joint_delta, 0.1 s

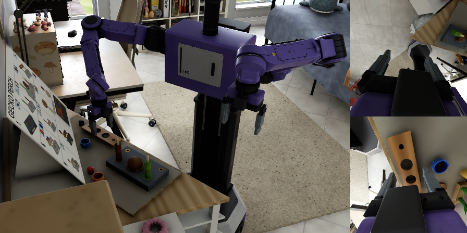R joints 115 77 46 125 -75 -82 -8, 421 -312 62, 1 1 -100, 98 -20 0, 74. L joints 158 52 39 100 -15 -115 69, 491 309 367, -3 0 -100, -1 -100 0, 94. Torso joints 756. Base. Camera 1389 582 1006, -72 -40 -56, -51 86 3

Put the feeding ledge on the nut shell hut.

R495509496498490501459500 L499500500500499500500500 B500500500
